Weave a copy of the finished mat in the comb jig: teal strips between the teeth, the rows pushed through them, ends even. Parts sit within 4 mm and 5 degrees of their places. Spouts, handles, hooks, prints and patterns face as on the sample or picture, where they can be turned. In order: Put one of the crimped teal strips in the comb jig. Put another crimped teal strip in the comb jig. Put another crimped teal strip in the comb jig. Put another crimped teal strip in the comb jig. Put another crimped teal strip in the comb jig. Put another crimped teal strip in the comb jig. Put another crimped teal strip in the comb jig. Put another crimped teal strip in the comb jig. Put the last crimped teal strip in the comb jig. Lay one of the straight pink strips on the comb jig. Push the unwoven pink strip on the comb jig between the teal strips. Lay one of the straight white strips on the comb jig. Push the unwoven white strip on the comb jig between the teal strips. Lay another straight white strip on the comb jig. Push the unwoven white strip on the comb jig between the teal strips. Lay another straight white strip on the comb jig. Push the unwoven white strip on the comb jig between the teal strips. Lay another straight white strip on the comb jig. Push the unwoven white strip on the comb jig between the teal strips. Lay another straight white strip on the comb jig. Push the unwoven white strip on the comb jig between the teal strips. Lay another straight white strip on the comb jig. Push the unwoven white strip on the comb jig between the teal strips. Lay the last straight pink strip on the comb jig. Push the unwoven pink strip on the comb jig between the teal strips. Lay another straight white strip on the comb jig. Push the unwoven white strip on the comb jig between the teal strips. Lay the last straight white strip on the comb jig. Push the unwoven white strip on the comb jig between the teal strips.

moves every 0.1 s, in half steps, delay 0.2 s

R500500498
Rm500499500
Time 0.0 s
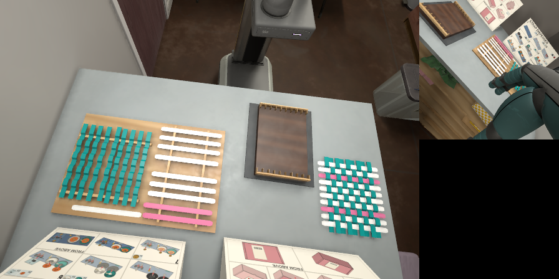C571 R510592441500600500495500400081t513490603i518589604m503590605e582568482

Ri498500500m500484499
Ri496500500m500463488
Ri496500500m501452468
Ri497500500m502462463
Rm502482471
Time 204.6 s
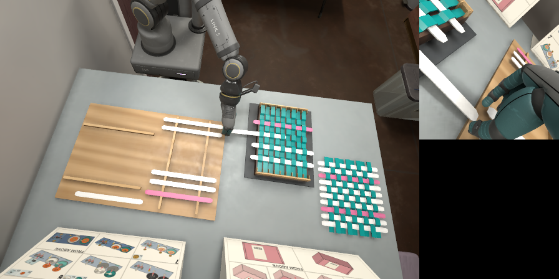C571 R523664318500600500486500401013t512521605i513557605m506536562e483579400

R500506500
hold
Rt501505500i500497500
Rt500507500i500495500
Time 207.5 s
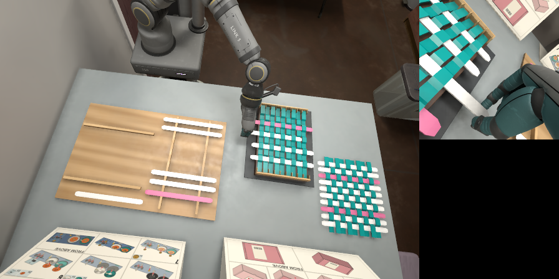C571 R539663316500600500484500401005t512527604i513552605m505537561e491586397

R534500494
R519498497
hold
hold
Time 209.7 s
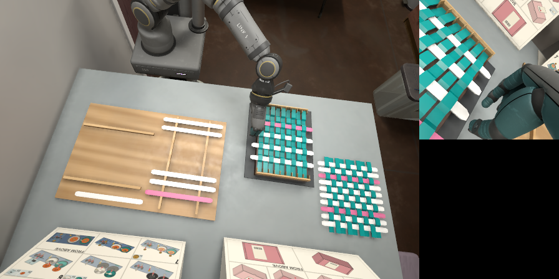C571 R545657315501600499485500401011t513522605i513556605m505536562e493588396

R324492509501498502500
R321502508
R329514508
R348524507502498500500
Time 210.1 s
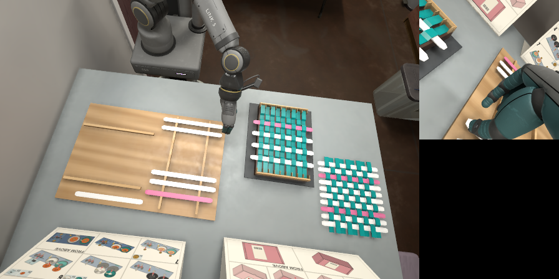C571 R521653316501600499486499401011t513522605i513556605m505536562e479576401

R381532507
R420536505
R454530503
R479520501
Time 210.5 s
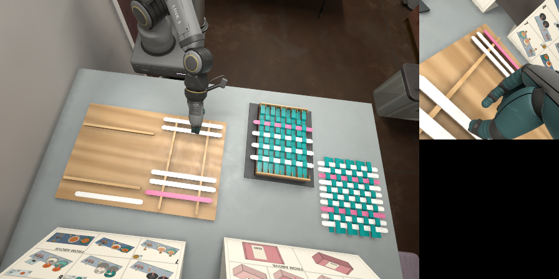C571 R497656317500600500487500401011t513522605i513556605m505536562e467571405

hold
hold
hold
hold
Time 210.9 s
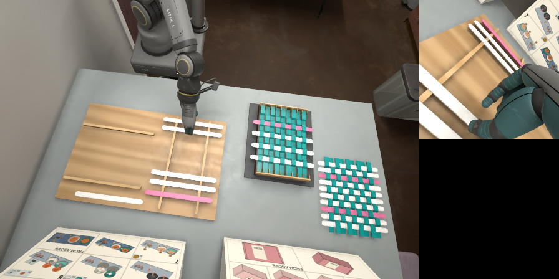C571 R492660317500600500487500401011t513522605i513556605m505536562e467571405

R499506498
R499516498
R499528498
R499534498
R499532498
R500524498
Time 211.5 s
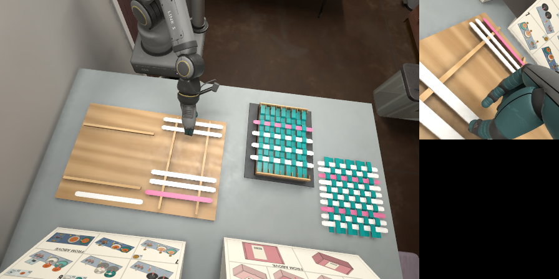C571 R492662317500600500487500401011t513522605i513556605m505536562e468572404

R498516500
hold
hold
Rt500504500i500498500
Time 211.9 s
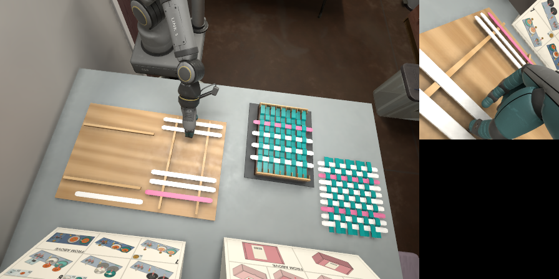C571 R492666316500600500487500401011t513522605i513556605m505536562e470573402

Rt500506500i500495500
hold
Rt500505500i500495500
Rt500501499i500499499
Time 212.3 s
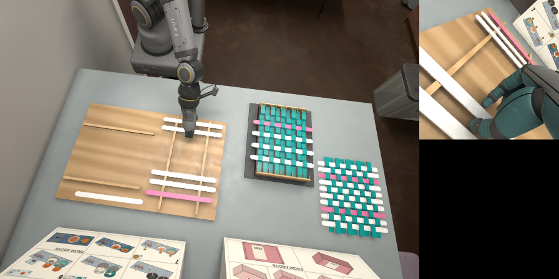C571 R491667316500600500487500401008t513525605i513554605m505536562e470573402

Rt500501499i500499499m500500499
R500498500
R500492500
R500486500
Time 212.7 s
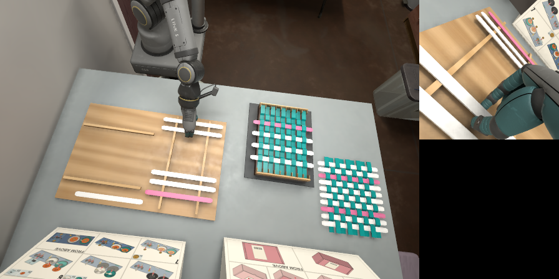C571 R491667316500600500487500401005t513527605i513552605m505536562e470573402

R498474500m500500499
R498466500
R498464500
R498468500
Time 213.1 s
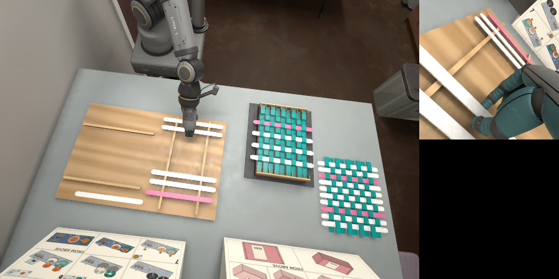C571 R492665317500600500487500401005t513527604i513552605m505537561e470572403

hold
R498488500
hold
hold
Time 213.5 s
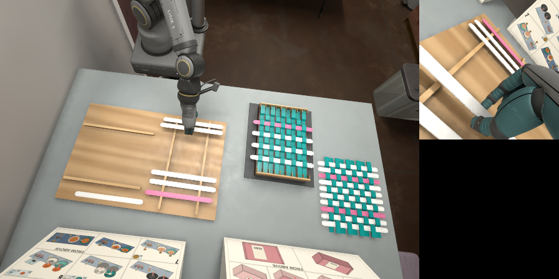C571 R492660317500600500487500401006t513527604i513552605m505537561e467571404

hold
hold
R502490500
R509478506
R530468522
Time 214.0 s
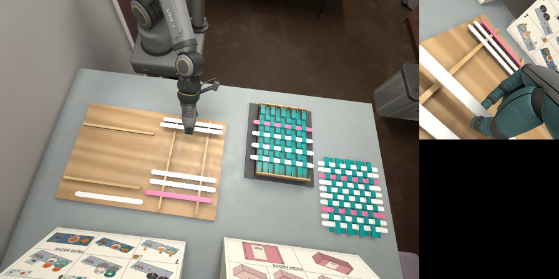C571 R492659317500600500487500401006t513527604i513552605m505537561e467571405

R554464538
R576470552
R588478559
R583488556
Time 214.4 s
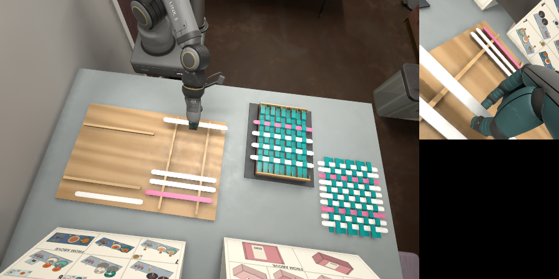C571 R497655320500600500487500401006t513527604i513552605m505537561e465570407

R576494552
R577502554i500499500
R584512558
R588528561
